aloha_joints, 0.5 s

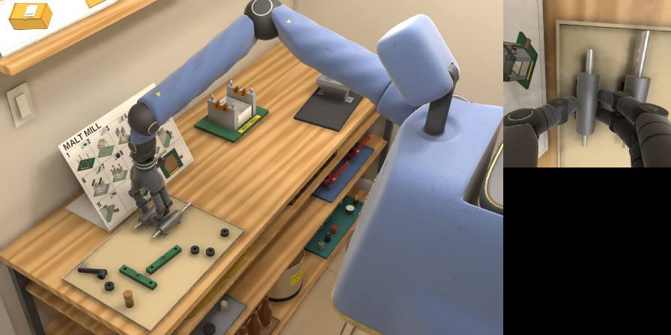R joints 105 9 -124 87 -59 15 -11, 819 34 37, 1 0 -100, -100 2 -1, 25, tips 0 -25 176, 15 23 178, -15 23 177. Torso joints 665. Base. Camera -146 1031 1297, 41 -67 -63, -85 -53 1
[1.831, 0.164, -2.162, 1.525, -1.034, 0.268, -0.188, 0.17, 0.000, -0.025, 0.176, 0.015, 0.023, 0.178, -0.015, 0.023, 0.177, 0.665, 0.000, 0.000, 0.000]

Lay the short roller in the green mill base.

[1.895, 0.224, -2.165, 1.566, -1.052, 0.306, -0.217, 0.07, 0.000, 0.000, 0.165, 0.015, 0.004, 0.171, -0.015, 0.003, 0.170, 0.666, 0.000, 0.000, 0.000]
